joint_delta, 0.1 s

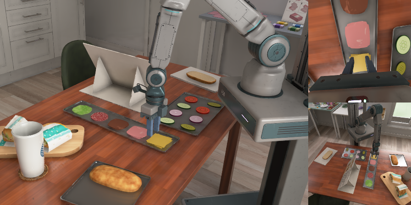R joints 1 46 -2 125 9 9 33, 450 -21 41, 0 0 -100, -71 -71 0, 34. Torso joints 558. Base. Camera 700 1059 717, -20 -87 -45, -98 20 5

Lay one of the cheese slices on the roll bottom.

R496510503501497489496500 B500500500
